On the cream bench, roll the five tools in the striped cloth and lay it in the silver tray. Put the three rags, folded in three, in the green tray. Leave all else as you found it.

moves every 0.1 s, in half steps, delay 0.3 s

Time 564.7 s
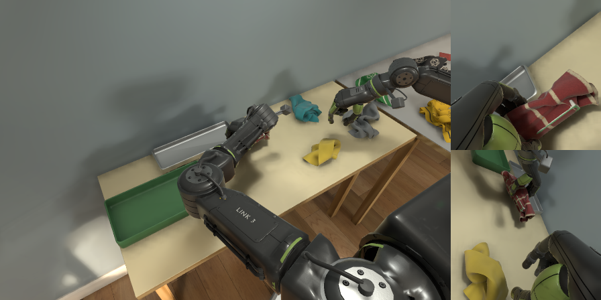C548 R594652417496600507402495519017t515524624i515569625m507543574r490540566l479539559e688619382 L516671413500600500553500415037t515478624i521426625m504426626r488425621l473431609e491616324

hold
hold
hold
hold
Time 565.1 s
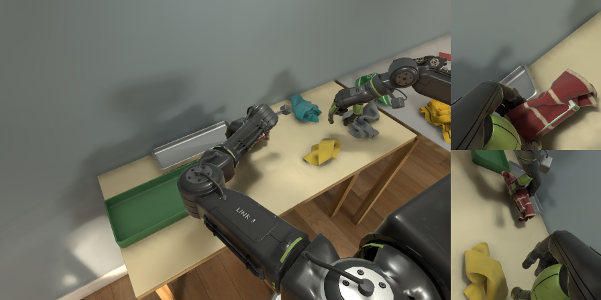C548 R594652417496600507402495519017t515524624i515569625m507543574r490540566l479539559e688619382 L516671413500600500553500415038t515479624i521426625m504426626r488425621l473432609e491616324

hold
hold
hold
hold
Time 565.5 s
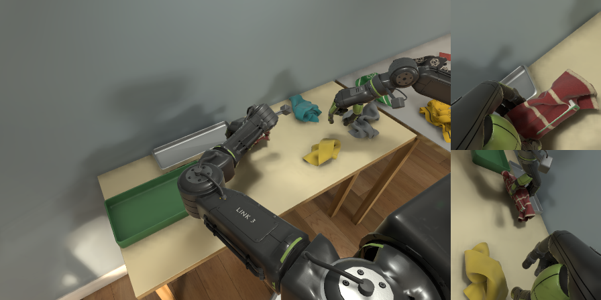C548 R594652417496600507402495519017t515524624i515569625m507543574r490540566l479539559e688619382 L516671413500600500553500415038t515479624i521426625m504426626r488425621l473432609e491616324

hold
hold
hold
hold
